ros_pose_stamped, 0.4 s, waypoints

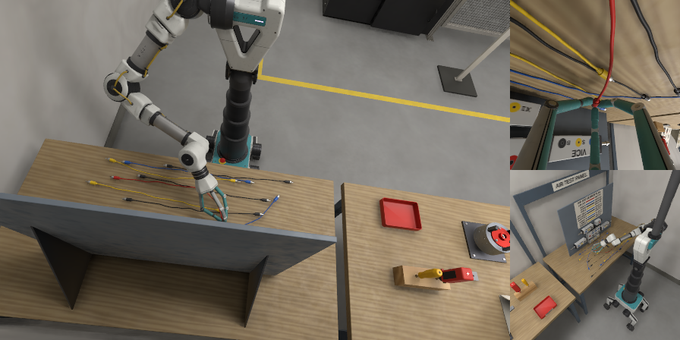R 583 10 846, 55 49 -68, -33 87 36, 11, tips 0 -9 199, 4 10 197, -13 7 199. Base. Camera 911 23 1964, -45 7 -89, -10 99 13
pose: {position: {x: 0.5831, y: 0.0101, z: 0.8461}, orientation: {x: -0.099, y: 0.911, z: 0.234, w: 0.325}}
gripper: {position: 0.0108}
thumb: {thumb_x: 0.0000, thumb_y: -0.0093, thumb_z: 0.1994}
index: {index_x: 0.0040, index_y: 0.0101, index_z: 0.1971}
middle: {middle_x: -0.0133, middle_y: 0.0074, middle_z: 0.1990}
base: {forward: 0.0000, left: 0.0000, turn_left: 0.000}

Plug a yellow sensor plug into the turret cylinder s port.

pose: {position: {x: 0.5388, y: 0.0413, z: 0.8425}, orientation: {x: -0.282, y: 0.872, z: 0.297, w: 0.269}}
gripper: {position: 0.0098}
thumb: {thumb_x: 0.0000, thumb_y: 0.0070, thumb_z: 0.1933}
index: {index_x: -0.0048, index_y: -0.0115, index_z: 0.1895}
middle: {middle_x: -0.0129, middle_y: 0.0071, middle_z: 0.1988}
